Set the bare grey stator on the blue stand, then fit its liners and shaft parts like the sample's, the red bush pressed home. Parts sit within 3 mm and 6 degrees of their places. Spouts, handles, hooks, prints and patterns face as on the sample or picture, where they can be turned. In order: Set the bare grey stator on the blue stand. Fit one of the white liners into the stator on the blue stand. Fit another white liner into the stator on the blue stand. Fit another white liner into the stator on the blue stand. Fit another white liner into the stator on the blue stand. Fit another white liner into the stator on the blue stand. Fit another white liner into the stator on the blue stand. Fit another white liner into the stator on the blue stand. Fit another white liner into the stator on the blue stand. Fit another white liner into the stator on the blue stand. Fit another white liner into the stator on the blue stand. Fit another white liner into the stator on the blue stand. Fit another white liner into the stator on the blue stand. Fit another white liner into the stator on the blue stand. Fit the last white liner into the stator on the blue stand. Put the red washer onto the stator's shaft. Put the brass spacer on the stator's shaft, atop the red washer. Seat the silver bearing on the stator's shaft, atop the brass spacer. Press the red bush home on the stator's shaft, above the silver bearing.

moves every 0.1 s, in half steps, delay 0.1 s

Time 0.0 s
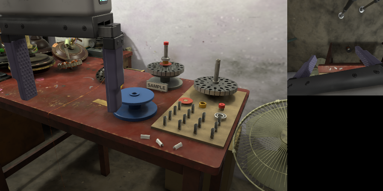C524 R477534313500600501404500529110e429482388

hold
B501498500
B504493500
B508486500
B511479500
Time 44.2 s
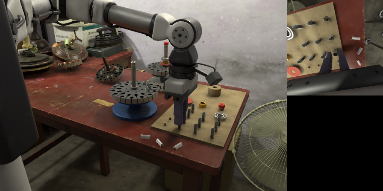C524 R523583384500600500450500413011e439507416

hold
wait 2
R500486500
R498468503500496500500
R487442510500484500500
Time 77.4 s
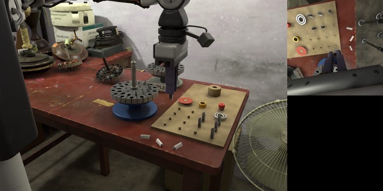C524 R513562389500600500459500409010e430496414

R397500558500486500500
R410502551500486500500
R426500542500488500500
R449502529500492503500
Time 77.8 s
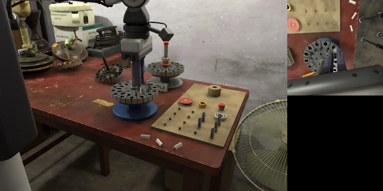C524 R493562401501600500468500405010e404496407

R469504519500496503500
R486512509
R496518502
R500516500500500500500
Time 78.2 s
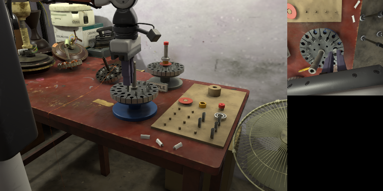C524 R487564404500600500471500404010e397497403

R500508500
hold
R500502500
hold
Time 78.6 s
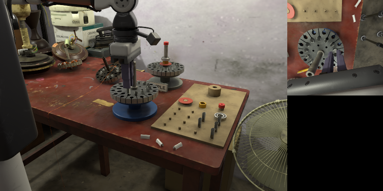C524 R487565404500600500471500404010e397498403

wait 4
R502500501
R502502501
R500504500
R500506500
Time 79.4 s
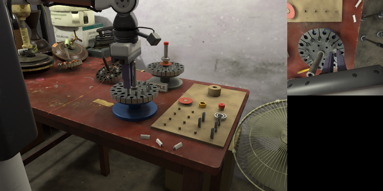C524 R487566405500600500471500404010e397498403

R500508500e499514502
R500510500e499514502
R500510500
R499510502
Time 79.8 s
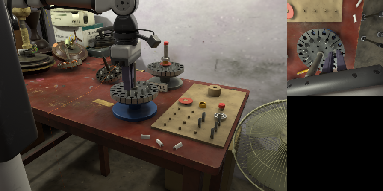C524 R487567405500600500471500404010e397500404

R499512502
R500512503
R502512501
R500512500
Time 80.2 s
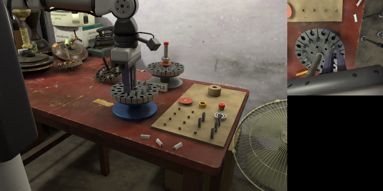C524 R487569405500600500471500404010e397501404

R500512500
R499512502500500500512
hold
R500500500
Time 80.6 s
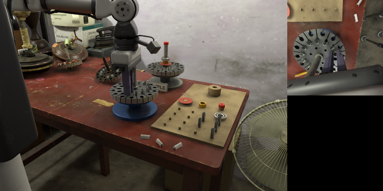C524 R487571404500600500471500404010e397501404

hold
hold
hold
hold
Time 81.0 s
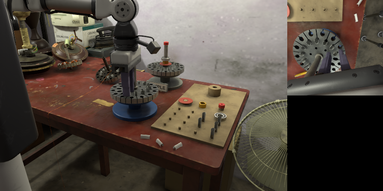C524 R487571404500600500471500404022e397501404

hold
R500490500
R502482497
R517486490500502500500
R535494483500506500500
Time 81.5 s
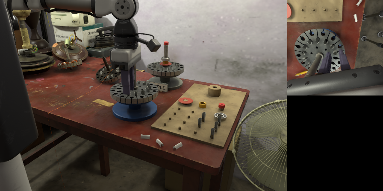C524 R487569404500600500471500404022e397500404

R561498475500508500500
R583502469500510500500
R602510463500512500500
R611518460500514500500
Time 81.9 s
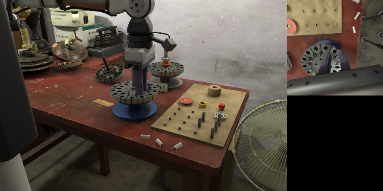C524 R499568399500600500466500406022e410500410

R616530461500516500500
R613538462500514500500
R599540467501512498500
R582536473501510498500e590528499
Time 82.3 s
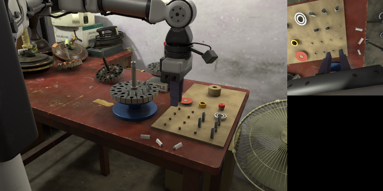C524 R523574391499600500456499410022e437503415

R556526482501508498500e562524496
R534516488
R515506496500502500500
R506502499
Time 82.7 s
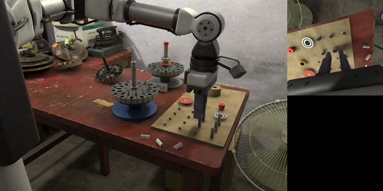C524 R536580386499600501451500413022e452507415

hold
hold
R497510500
R497520500500500497486
